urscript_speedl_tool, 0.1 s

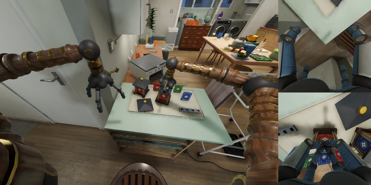R 229 582 586, 3 100 4, -34 -3 94, 2, tips 0 -11 177, 11 -1 177, 0 11 178, -11 0 178. L -209 433 406, 0 100 0, 100 0 -5, 195, tips 0 110 179, 110 0 179, 0 -110 179, -110 0 179. Base. Camera 729, 0 71 71, 100 0 0

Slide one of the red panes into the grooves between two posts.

speedl(in_tool([0.004, -0.007, 0.058, 0.00, 0.00, 0.00]), a=5) # right
rq_move(255) # right
set_thumb([0.010, -0.120, 0.090]) # right
set_index([0.170, -0.010, 0.140]) # right
set_middle([-0.010, 0.190, 0.160]) # right
set_ring([-0.180, 0.010, 0.150]) # right
speedl(in_tool([0.000, 0.000, 0.000, 0.00, 0.00, 0.00]), a=5) # left
rq_move(0) # left
set_thumb([0.000, 0.000, 0.000]) # left
set_index([0.000, 0.000, 0.000]) # left
set_middle([0.000, 0.000, 0.000]) # left
set_ring([0.000, 0.000, 0.000]) # left
set_base([0.000, 0.000, 0.00])
